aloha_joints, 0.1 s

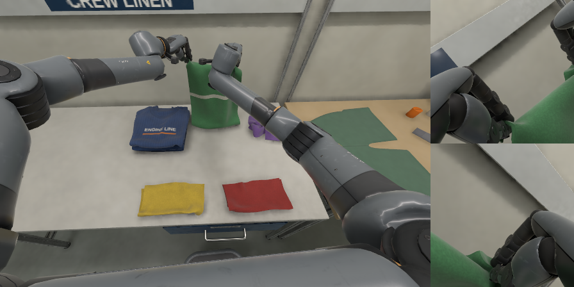R joints 60 21 -42 61 -9 -65 71, 827 -135 1191, 49 -18 -85, 79 -31 53, 0, tips 18 37 123, 24 52 125, 6 54 126, -13 48 121. L joints 92 42 -102 63 59 -3 52, 838 48 1217, 45 -29 -85, -72 45 -53, 0, tips 12 -40 123, 24 -51 125, 6 -56 127, -13 -48 122. Torso joints 788. Base. Head -5 52. Camera 126 -7 1536, 61 -5 -79, -9 -100 0
[1.605, 0.727, -1.772, 1.106, 1.038, -0.051, 0.916, 0.00, 0.012, -0.040, 0.123, 0.024, -0.051, 0.125, 0.006, -0.056, 0.127, -0.013, -0.048, 0.122, 1.051, 0.359, -0.737, 1.072, -0.159, -1.140, 1.244, 0.00, 0.018, 0.037, 0.123, 0.024, 0.052, 0.125, 0.006, 0.054, 0.126, -0.013, 0.048, 0.121, 0.788, 0.000, 0.000, 0.000, -0.086, 0.908]

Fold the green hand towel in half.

[1.485, 0.796, -1.587, 1.227, 0.854, -0.165, 0.944, 0.00, 0.022, -0.080, 0.100, 0.022, -0.025, 0.111, 0.006, -0.039, 0.118, -0.013, -0.048, 0.121, 0.992, 0.394, -0.746, 1.188, -0.161, -1.195, 1.249, 0.00, 0.023, 0.077, 0.101, 0.022, 0.024, 0.111, 0.006, 0.038, 0.117, -0.013, 0.048, 0.121, 0.788, 0.000, 0.000, 0.000, -0.086, 0.908]
